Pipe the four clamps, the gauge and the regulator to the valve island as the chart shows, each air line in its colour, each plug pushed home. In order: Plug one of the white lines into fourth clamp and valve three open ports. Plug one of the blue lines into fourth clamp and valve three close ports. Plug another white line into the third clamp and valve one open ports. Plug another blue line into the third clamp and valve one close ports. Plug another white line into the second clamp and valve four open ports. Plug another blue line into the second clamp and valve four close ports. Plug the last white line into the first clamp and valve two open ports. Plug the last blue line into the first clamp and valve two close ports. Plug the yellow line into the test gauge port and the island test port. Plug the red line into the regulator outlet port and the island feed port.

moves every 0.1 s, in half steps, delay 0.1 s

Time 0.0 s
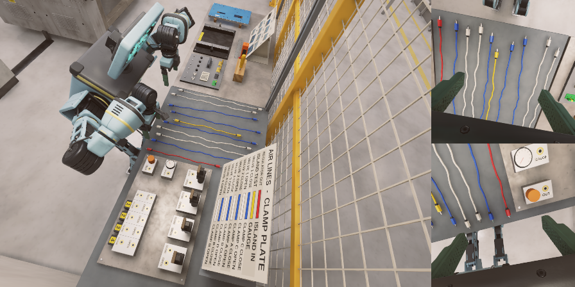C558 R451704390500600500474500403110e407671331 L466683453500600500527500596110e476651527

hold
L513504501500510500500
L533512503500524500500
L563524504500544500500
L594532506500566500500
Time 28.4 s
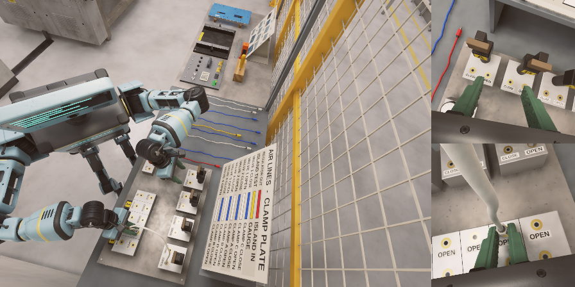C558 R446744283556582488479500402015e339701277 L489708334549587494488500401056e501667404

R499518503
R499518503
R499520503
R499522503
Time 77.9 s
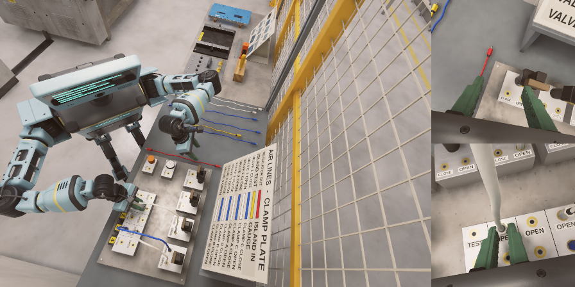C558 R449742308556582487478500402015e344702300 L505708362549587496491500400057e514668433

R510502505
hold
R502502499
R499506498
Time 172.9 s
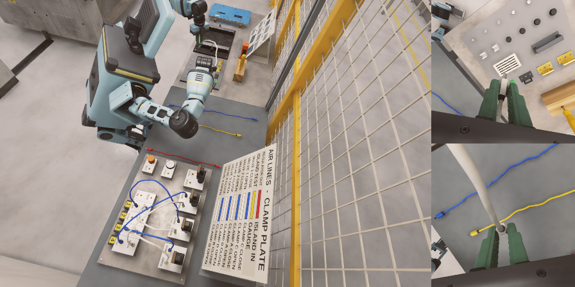C558 R508711453503600508592501460015e489673376 L499706559505600494584499555015e433670605

B500499488
B499498478
B499496469
B499495460
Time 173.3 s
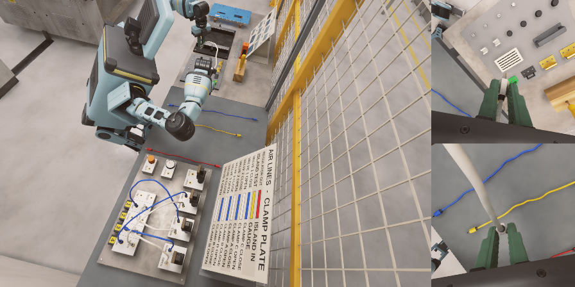C558 R507711447503600507590501456015e486673372 L503706554505600493586499551015e437670603

B498495451
B498495443
B498494436
B498493431
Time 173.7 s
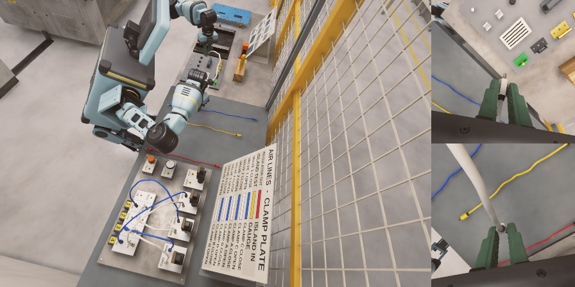C558 R501711427504600507582501443015e470673358 L513706533504600493593499537015e455670593

B497492426
B497492422
L498498501497500499500 B497492419
B497492418
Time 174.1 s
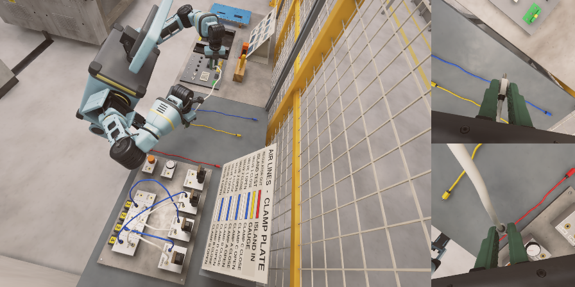C558 R486711400506600506567501426015e442673340 L522706500502600492599499515015e478670572

B497492418
B497492420
B498492422
L500500500 B498492425
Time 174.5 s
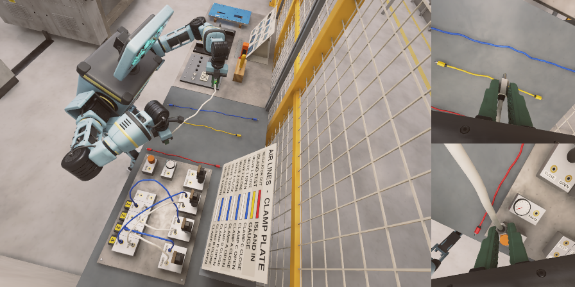C558 R468711378507600505550501413015e407673327 L524706469500600491600499494015e498670545

B498493429
B498493435
B498494442
B498495450
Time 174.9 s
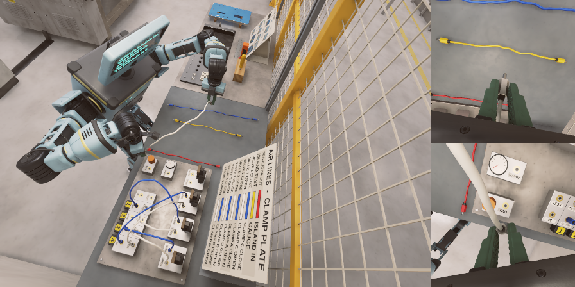C558 R442711359508600503528501404015e375673324 L518706434498600491596499471015e510670517

B498496459
B499497468
B499498477
B500498486
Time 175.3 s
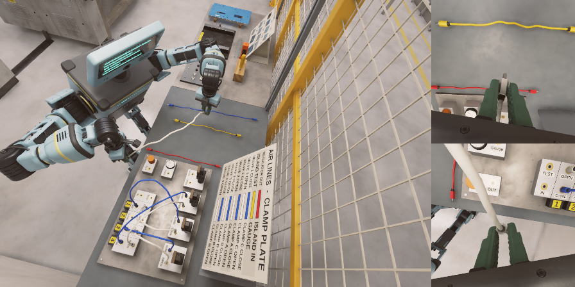C558 R429711352508600502518501402015e355673325 L512706419497600491592499461015e514670499

hold
hold
hold
hold
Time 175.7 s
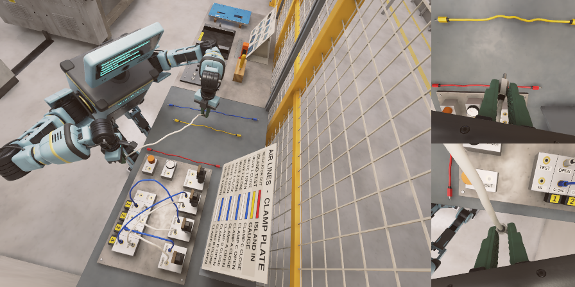C558 R426711351508600502515501401015e351673325 L511706415497600491591499459015e514670496

hold
hold
R497502492 L493504475494490502500
R494504485499502498500 L486508445487480505500
R490510474500506496500 L476516407479466506500
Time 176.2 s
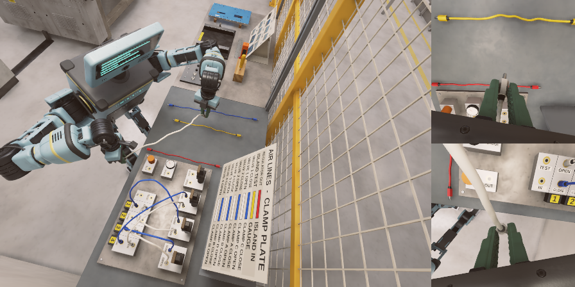C558 R426711350508600502515501401015e351674325 L510706414497599489592499461015e514670495

R488512462502506495500 L469522375470454507500e495506440
R484514452502508495500 L464526356465446504500e488500432
R483516449500508494500 L463528349462442501500e482500422
R479518444499510492500 L462532352463442497500e472496414
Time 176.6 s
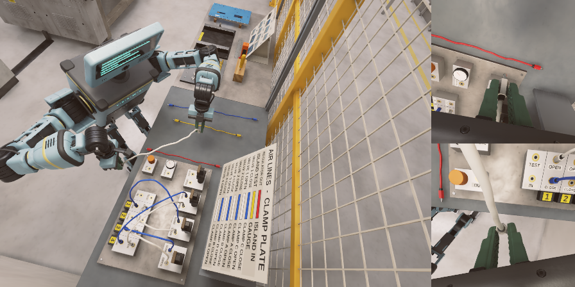C558 R423713343511599502511501401015e345678325 L504711389498595470600499492014e513671482

R480520439501510491500 L462534356464442494500e462496403
R477522432501512491500 L465534372469446492500e452496400
R475524426499512492500 L473538393476450492500e447502404
R475522426498512490500 L485540425487460494500e452506422
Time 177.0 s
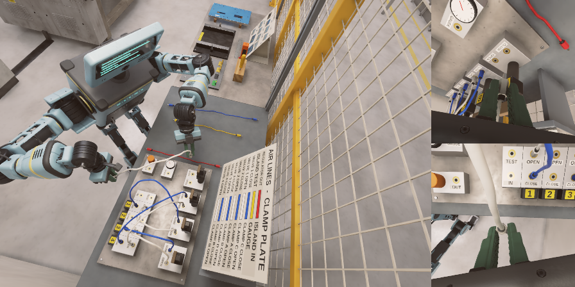C558 R419717330517598502503501400015e335684325 L495718360518586451594499533014e505671462

R476522430498512490500 L498544454495468498500
R478522434499512492500 L510552469497472499500
R480520439499510492500 L517562472499476498500
R482516445499508492500 L521560475499480498500
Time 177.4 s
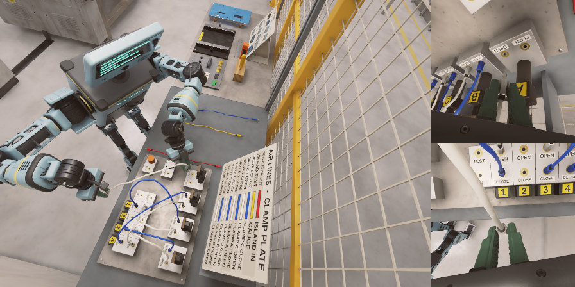C558 R414722316523597499495501400015e327690326 L493727348531582452584500554014e496674448

R485514454498508494500 L520556480500482500500
R489510470499506496500 L518542485500486500500
R493506481 L514530491500490500500
R497502491499502498500 L507514495e493504492
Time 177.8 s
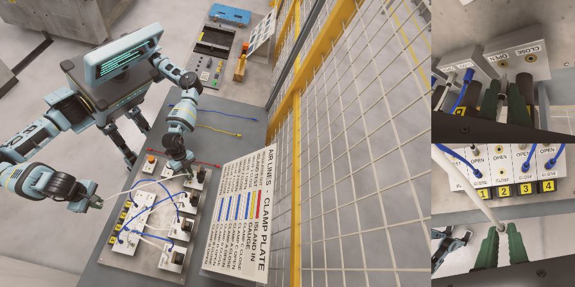C558 R410726305528596497489500401015e323693328 L498740343538582458574500567014e493682441

hold
hold
hold
hold
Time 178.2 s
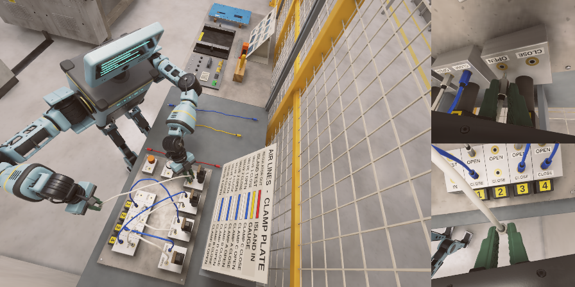C558 R409726303529596496488500401015e323693328 L498742342539582458573500569014e492683440

hold
R500498500
R502498499
hold
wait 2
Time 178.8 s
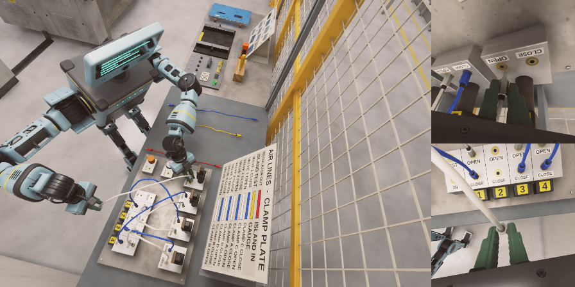C558 R410726303529596496488500401015e323693328 L498742342539582458573500568014e492683440

L497500499
L494502496
L492504495
L492504495499500498500
L495504498
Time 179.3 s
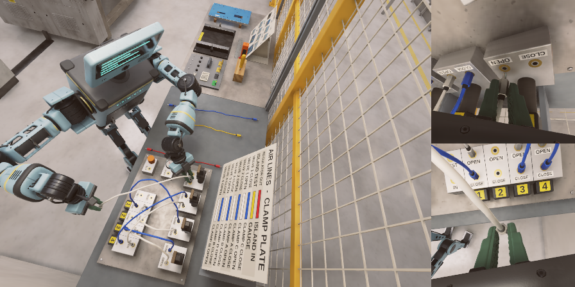C558 R409726303529596496488500401015e323693328 L497742341539582458573500568014e491683440

L497506499
L500510500
L500512500
L500512500
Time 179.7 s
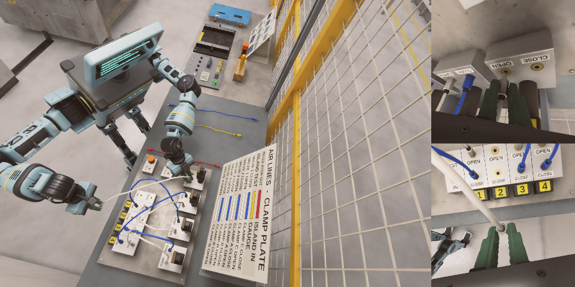C558 R409726303529596496488500401015e323693328 L497744341540582458573499569014e491684439

L500510500
L500512500
R500500500 L500514500
L500516500
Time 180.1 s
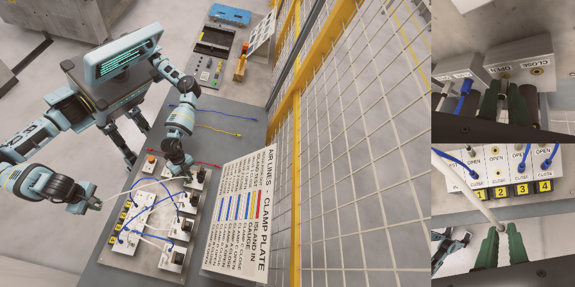C558 R409725304529596496488500401015e323693328 L497746341540581458573499569015e491685439

L499518498
L499520498
L499524498
L501526497
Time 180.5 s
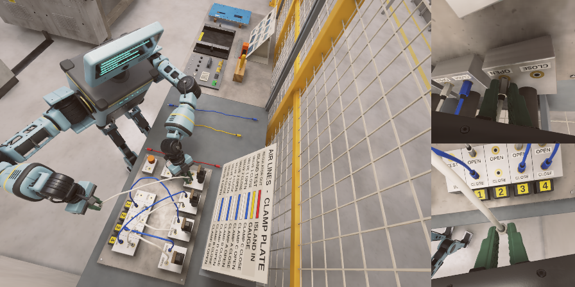C558 R409725304529596496488500401015e323693328 L497747341541581458573499569015e491686439

L501528497
L500528500
L500532500
L501502497501500502500
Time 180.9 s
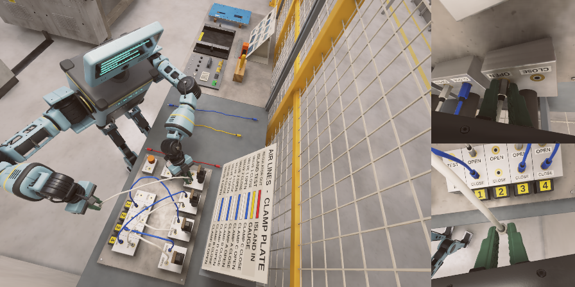C558 R409725304529596496488500401015e323693328 L497748341541580457573500569015e491686439

L501500497503500503500
hold
hold
hold
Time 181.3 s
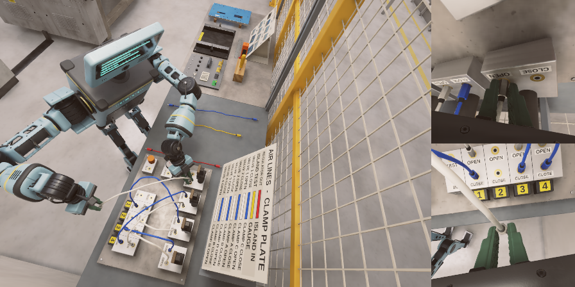C558 R409726303529596496488500401015e323693328 L497748341540581458573499569014e491687439

hold
R504502499499500498500 L500502500501500502510
R508502499500502496500 L498500501501500502509
R512502498500504494500 L496500501
R518504497498504490500 L489494506
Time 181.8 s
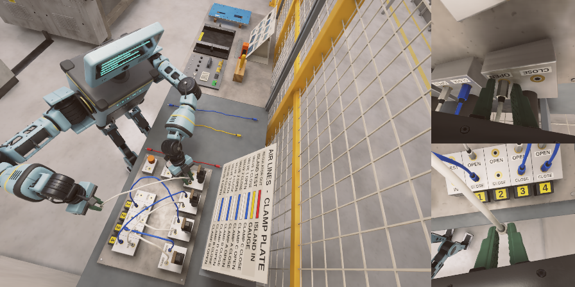C558 R411726303531595496487500401015e323693328 L497748341540582458573500569023e491687439

R525506497498504488500 L473482521
R529506498499506485500 L459470534500500500504
R533506498498508484500 L457464544e512456527
R535506498496508484500 L463458554501502502504e516448537
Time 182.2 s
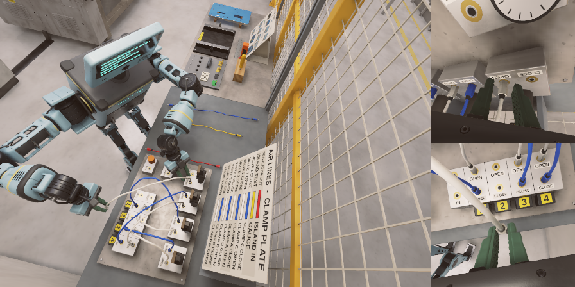C558 R416727303539592493483500402015e323694328 L490744347540582458573500569027e493683441

R537508495496506484500 L482452579507504508500
R537508495496506484500 L503446606514506514505
R537508495497506486500 L519442632523510521500
R535508498498504488500 L526442650529514526505e557468624
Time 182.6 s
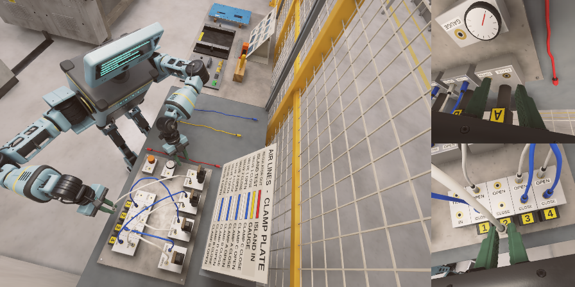C558 R423728301548587489478500402015e324695327 L488735362535585461575500567037e500673454

R535508496498504488500 L529444658531516527500e548476629
R532508494498504490500 L528450656533518526504e537488623
R531510493498504494500 L526462646532520524500e528500609
R533510492499502496500 L523472630527522520504
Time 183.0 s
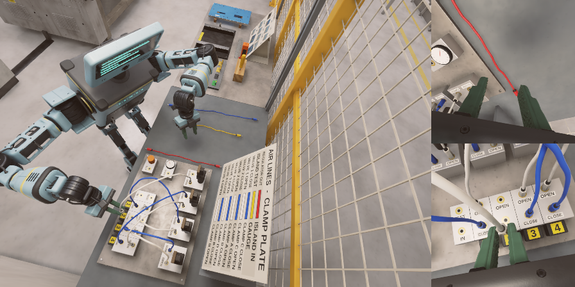C558 R430730300554583486475500403015e327695326 L494723394516596478582500558046e511668480

R537516491 L518482617525524514500
R539520490 L516486611522528513504
R541526489 L515488603521530511500
R541530491 L515490599520530508500e500508564
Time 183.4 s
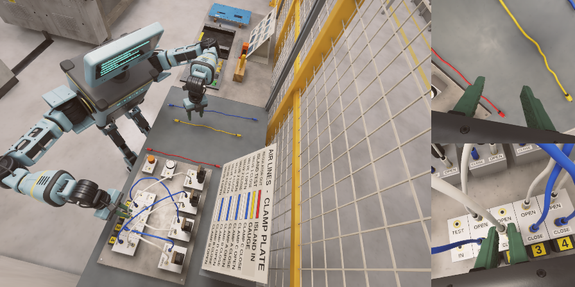C558 R439734298555582485474500403015e333694324 L500718423501600495592501540054e515670499

R541530491 L514492584517528506500e497506556
R535526491e536496493 L509494571515526505503e498508546
R527522492 L506496551510518505500e498508529
R519512495 L506496532507512502500
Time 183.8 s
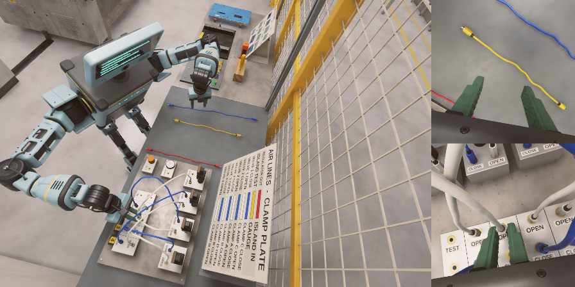C558 R447740296555582485474500403015e341695322 L503716440498600506598501521057e515672512

L504500516504506500500
R502502499
hold
R500500500 L500500500
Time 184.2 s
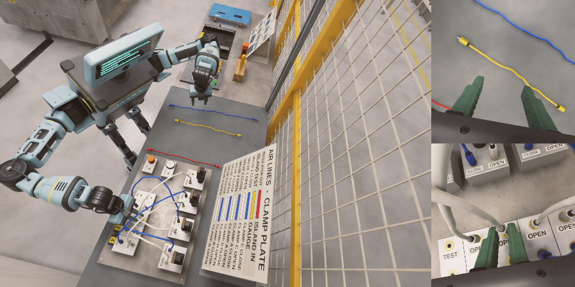C558 R449741295555582485474500403015e344695321 L503716443498600509598501518057e515673514

hold
R500500500
R499504503
R499508503499500498500
R499512503
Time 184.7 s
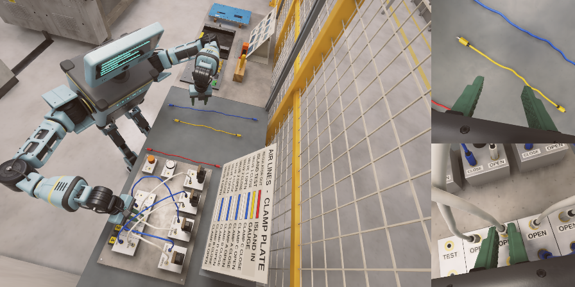C558 R449741295555582485474500403015e344695321 L503716443498600509598501518057e515673514

R499512503
R500512500
R500512500
R500512500
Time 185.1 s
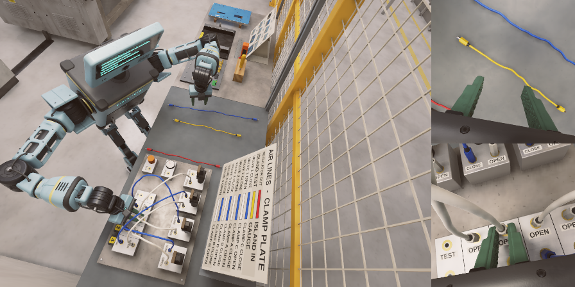C558 R449744296556582485474500403015e343696321 L503716443498600509598501518057e515673514

R500514500
R500518500
R500520500
R500520500
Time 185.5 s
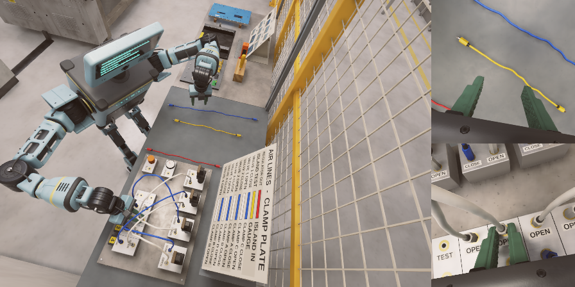C558 R449745296556581485474500403015e343697321 L503716443498600509598501518057e515673514

R500524500
R500528500
R500532500
R500528500
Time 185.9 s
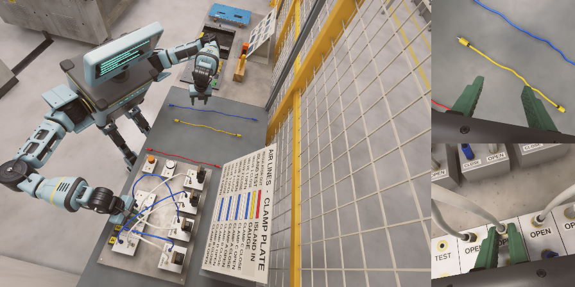C558 R449747296557581484474500403015e343697321 L503716443498600509598501518057e515673514

R499532503
R499536503
R501502497501500502500
R500502500502500506500
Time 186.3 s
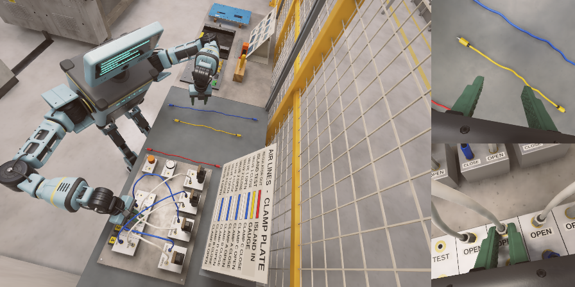C558 R449747296558580484474499403015e342698321 L503716443498600509598501518057e515673514

hold
hold
hold
hold
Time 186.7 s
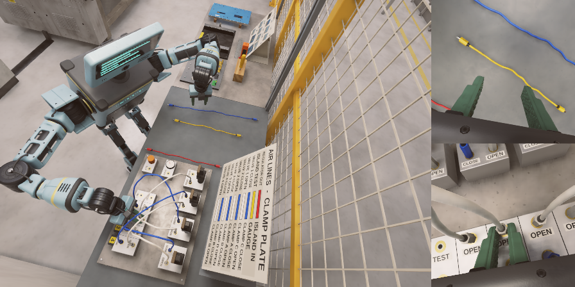C558 R449747296557581484474500403015e343698321 L503716443498600509598501518057e515673514

R501502502501500502510
R499502503501500504500
hold
R496496501
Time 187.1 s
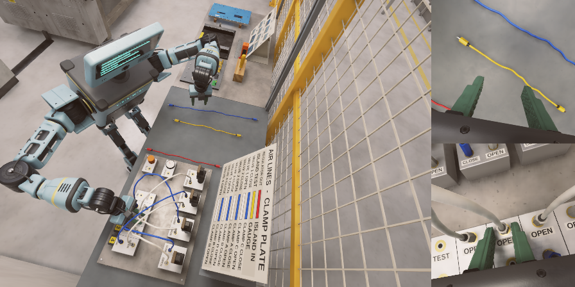C558 R449748296556582485474500403025e343697321 L503716443498600509598501518057e515673514

R490492502
R472480506
R453470511500500500503
R439462514
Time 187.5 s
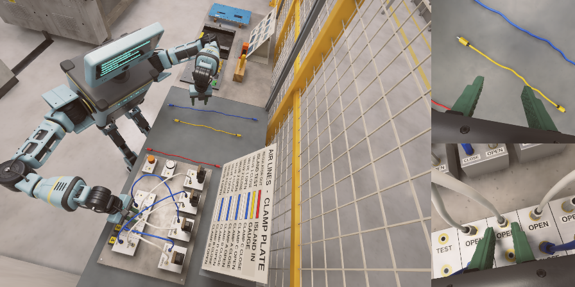C558 R445745297556582485474500403025e340697322 L503716442498600509598501518057e515673514

R434460522501500502505
R440458550502498512500
R448460583506498523507
R458460622509496537500e515468499
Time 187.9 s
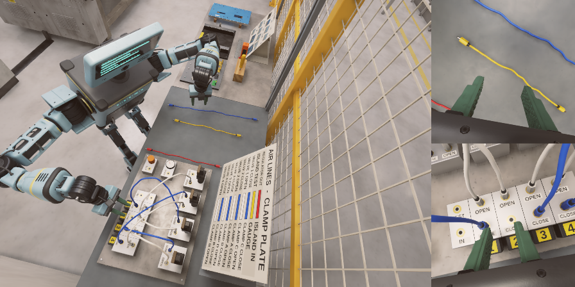C558 R433737303553584486475500403033e328697325 L503716442498600509598501518057e515673514

R466462649511494547507e552454489
R472464660511494552500e582444486
R475468663511494553507e603436490
R480470665510494556500e625428496
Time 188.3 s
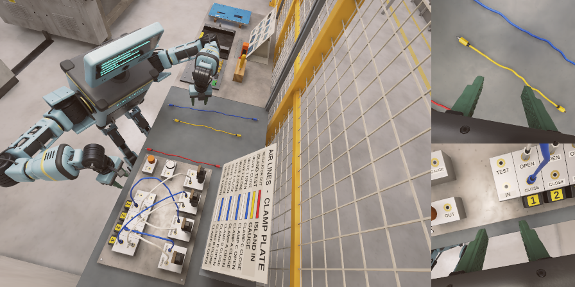C558 R425729333526596494478500402047e336688324 L503716443498600509598501518057e515673514

R482472658509494554504e636430509
R486478635508496546500e624446518
R490484600506496534500e596460522
R496490553505498519500
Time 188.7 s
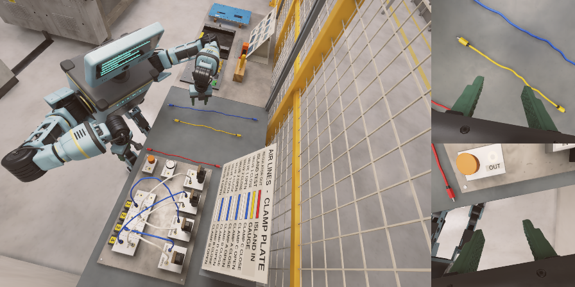C558 R422723368487599502483499402058e362675325 L503716443498600509598501518057e515673514

R498496518
hold
R501502502
B500500501
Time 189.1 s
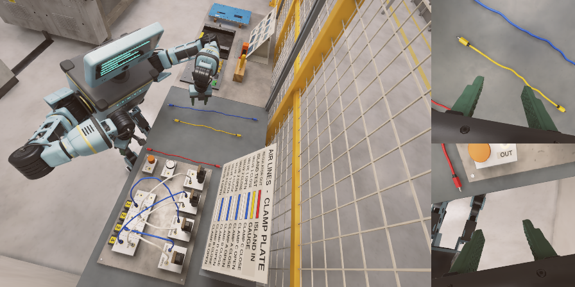C558 R421722372481598503483500401058e368672326 L503716442498600509598501518057e515673514

B501499506
B502498516
B504496527
B506495538
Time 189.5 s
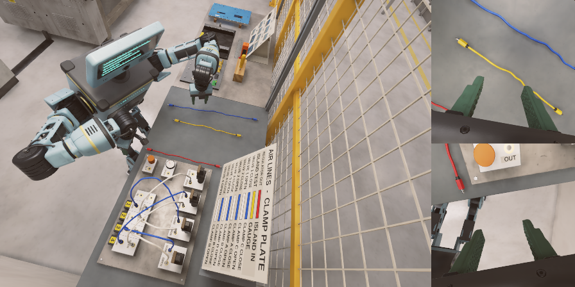C558 R424722372481598503486500401058e371672326 L504716446497600509598501521057e514673516

B508494548
B509492557
B510491564
B511491569
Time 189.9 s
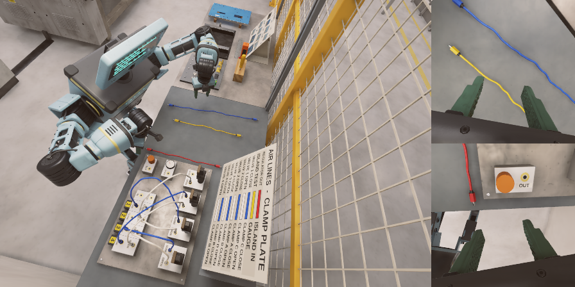C558 R439722375481598500501500400058e391672321 L506716459496600508594501535057e506673530

B512491574
B512490578
B512489581
B512489580
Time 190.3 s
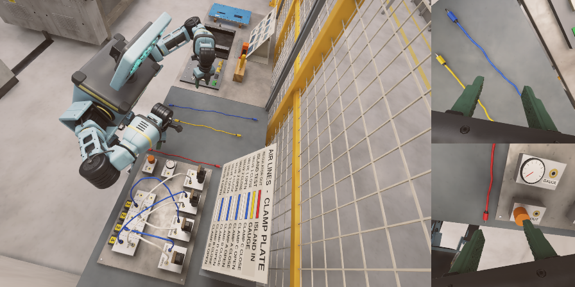C558 R459722383481598496524500403058e423672320 L506716481494600507583501555057e490673549

B513490578
B512491576
B511491572
B510491566
